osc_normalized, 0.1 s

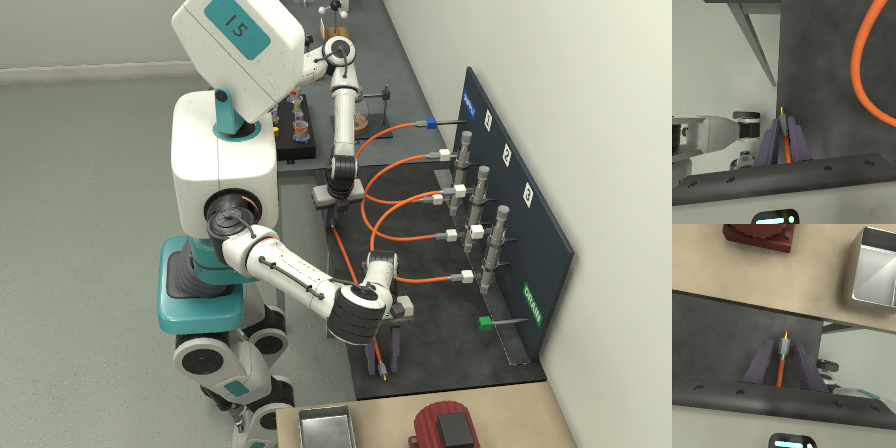R 354 -313 15, 1 -31 -95, -100 -3 0, 40. L 307 185 17, -6 31 -95, 98 18 0, 17. Base. Camera 82 -1235 1300, 12 73 -67, 99 -14 3

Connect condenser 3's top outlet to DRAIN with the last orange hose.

[0.000, 0.000, 0.000, 0.000, 0.000, 0.000, 1.00, 0.000, 0.000, 0.000, 0.000, 0.000, 0.000, 1.00, 0.000, 0.000, 0.000]
